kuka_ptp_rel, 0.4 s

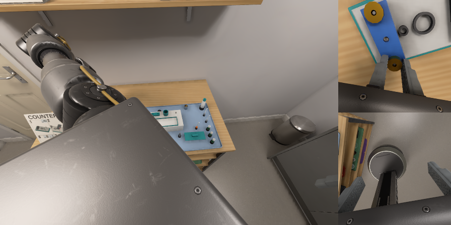R joints 125 33 -105 130 -74 25 -173, 408 -206 393, 0 0 -100, 0 -100 0, 110. L joints 57 99 -126 72 -23 21 102, 88 792 65, 0 0 -100, -44 90 0, 24. Torso joints 896. Base. Head 52 54. Camera 96 58 733, 37 46 -81, 78 -62 0

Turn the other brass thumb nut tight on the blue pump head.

R: PTP_REL {A1 0.03, A2 0.08, A3 0.01, A4 0.10, A5 0.01, A6 -0.01, A7 0.03}
L: PTP_REL {A1 -9.58, A2 -0.63, A3 6.08, A4 0.52, A5 3.76, A6 0.60, A7 -43.62}
L: GRIP(14.1)
